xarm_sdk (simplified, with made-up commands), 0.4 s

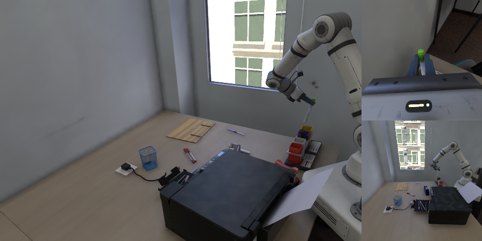R 500 -102 251, -28 -77 -57, -94 34 1, 13. Base. Camera -523 786 785, 88 -19 -43, -26 -96 -9
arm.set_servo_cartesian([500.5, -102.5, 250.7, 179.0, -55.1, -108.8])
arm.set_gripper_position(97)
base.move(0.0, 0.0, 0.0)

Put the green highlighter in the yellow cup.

arm.set_servo_cartesian([503.8, -112.2, 226.6, 179.7, -57.7, -110.7])
arm.set_gripper_position(63)
